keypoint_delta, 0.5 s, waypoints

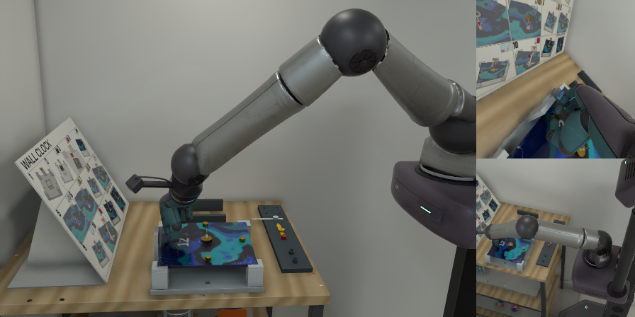R -132 449 869, 0 100 0, -36 0 93, 3, tips 18 33 106, 19 58 108, 6 45 65, -10 42 58, -22 41 53. Base. Camera 1352, 1 28 96, 100 -4 0

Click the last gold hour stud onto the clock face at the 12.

R500508500498500505502500496t500504498i501495497m500501499r500501498l500500499 B500500500
